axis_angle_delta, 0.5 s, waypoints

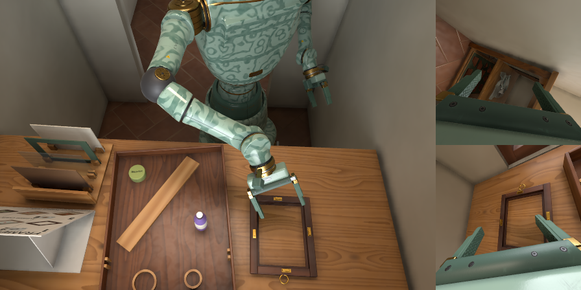R 703 -200 940, 71 14 -69, -17 -91 -37, 110. L 295 265 704, 82 2 -57, 57 2 82, 110. Base. Camera 916 -476 1800, -47 19 -86, 39 92 -1

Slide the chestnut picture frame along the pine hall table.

right position: -2.5 -7.4 1.2; rotation: -0.74 0.41 -0.54 25.1
left position: 0.0 0.0 0.0
base: 0.0 0.0 0.0
